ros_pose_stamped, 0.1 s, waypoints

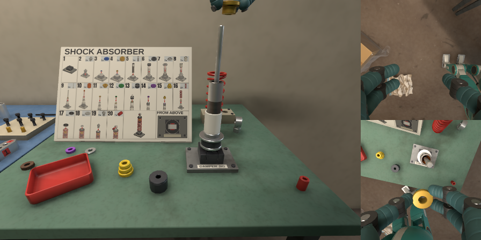R 330 -331 335, 1 0 -100, -48 -88 0, 20, tips 0 -18 145, 12 18 146, -12 20 146. L 316 464 308, 0 0 -100, 0 -100 0, 60, tips 0 39 145, 12 -38 146, -12 -38 146. Base. Head -46 25. Camera 172 -66 275, 63 -65 -42, -72 -70 0
right_pose: {position: {x: 0.3303, y: -0.3313, z: 0.3353}, orientation: {x: -0.968, y: 0.250, z: -0.003, w: 0.000}}
right_gripper: {position: 0.0204}
right_thumb: {thumb_x: 0.0000, thumb_y: -0.0184, thumb_z: 0.1451}
right_index: {index_x: 0.0115, index_y: 0.0181, index_z: 0.1460}
right_middle: {middle_x: -0.0115, middle_y: 0.0200, middle_z: 0.1463}
left_pose: {position: {x: 0.3163, y: 0.4640, z: 0.3076}, orientation: {x: -1.000, y: 0.001, z: 0.000, w: 0.000}}
left_gripper: {position: 0.0596}
left_thumb: {thumb_x: 0.0000, thumb_y: 0.0390, thumb_z: 0.1453}
left_index: {index_x: 0.0115, index_y: -0.0377, index_z: 0.1461}
left_middle: {middle_x: -0.0115, middle_y: -0.0377, middle_z: 0.1461}
base: {forward: 0.0000, left: 0.0000, turn_left: 0.000}
head: {pan: -0.798, tilt: 0.431}

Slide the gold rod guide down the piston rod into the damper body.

right_pose: {position: {x: 0.3282, y: -0.3495, z: 0.3463}, orientation: {x: -0.969, y: 0.246, z: -0.003, w: 0.001}}
right_gripper: {position: 0.0062}
right_thumb: {thumb_x: 0.0000, thumb_y: -0.0086, thumb_z: 0.1418}
right_index: {index_x: 0.0115, index_y: 0.0095, index_z: 0.1434}
right_middle: {middle_x: -0.0115, middle_y: 0.0104, middle_z: 0.1432}
left_pose: {position: {x: 0.3155, y: 0.4637, z: 0.3084}, orientation: {x: -1.000, y: 0.001, z: 0.000, w: -0.002}}
left_gripper: {position: 0.0600}
left_thumb: {thumb_x: 0.0000, thumb_y: 0.0393, thumb_z: 0.1454}
left_index: {index_x: 0.0115, index_y: -0.0380, index_z: 0.1461}
left_middle: {middle_x: -0.0115, middle_y: -0.0380, middle_z: 0.1461}
base: {forward: 0.0007, left: -0.0004, turn_left: 0.000}
head: {pan: -0.787, tilt: 0.431}
